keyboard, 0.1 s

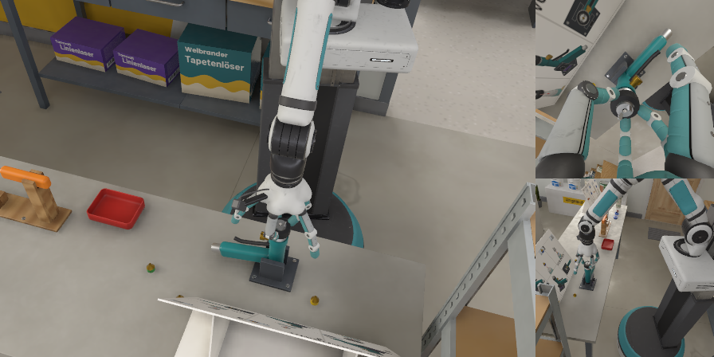R 73 802 607, 0 100 0, 44 0 90, 38, tips 0 -26 146, 90 -29 145, 17 22 146, -15 23 145, -90 -29 145. Base. Camera 1779, 4 73 68, 100 -6 0

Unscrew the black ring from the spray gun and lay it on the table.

> r1 x15
